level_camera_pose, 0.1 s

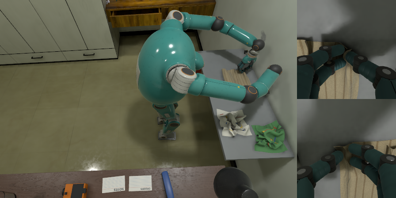R 684 994 643, 0 100 0, -100 0 -2, 8, tips 0 -13 146, 12 11 146, -12 12 146. L 668 994 854, 0 100 -3, 100 0 2, 0, tips 0 7 145, 12 -11 146, -12 -7 147. Base. Camera 1840, -4 85 53, 100 5 0
R671748411500600500400500498008t500500500i500500500m500500500 L667748463500600497600500502000t500500500i500500500m500500500 B500500500

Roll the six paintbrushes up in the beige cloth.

R671750411499600499400499498000t500505500i500496500m500495500 L667750464500600497600500502000t500495500i500504501m500505500
